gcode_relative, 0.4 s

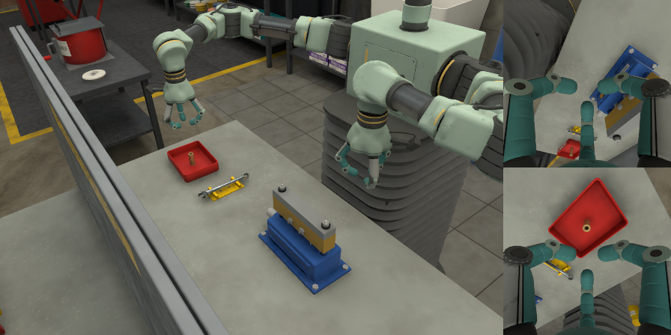R 518 -397 159, 0 0 -100, -96 -26 0, 31, tips 0 -24 133, 20 12 132, -21 12 132. L 318 147 189, 0 0 -100, 51 86 0, 29, tips 0 23 132, 19 -11 133, -19 -11 132. Base. Camera 893 621 777, -40 -69 -60, -83 55 -7

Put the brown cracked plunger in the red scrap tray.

M2
